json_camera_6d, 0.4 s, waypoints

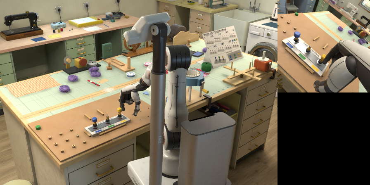R -57 102 1868, -8 93 37, -79 -28 54, 43, tips 21 20 176, 21 107 178, 9 61 105, -14 57 94, -30 55 84. Base. Camera 1042, 0 -89 -45
{"arm": {"position": [-0.057, 0.102, 1.868], "rotation": [-0.607, 0.249, -0.755, -0.791, -0.281, 0.543], "gripper": 0.043, "thumb": [0.021, 0.020, 0.176], "index": [0.021, 0.107, 0.178], "middle": [0.009, 0.061, 0.105], "ring": [-0.014, 0.057, 0.094], "little": [-0.030, 0.055, 0.084]}, "base": [0.000, 0.000, 0.000]}

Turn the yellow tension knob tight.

{"arm": {"position": [-0.085, 0.107, 1.861], "rotation": [-0.600, 0.246, -0.761, -0.797, -0.274, 0.539], "gripper": 0.045, "thumb": [0.021, 0.020, 0.176], "index": [0.023, 0.113, 0.178], "middle": [0.009, 0.062, 0.104], "ring": [-0.014, 0.057, 0.094], "little": [-0.030, 0.055, 0.084]}, "base": [0.000, 0.000, 0.000]}
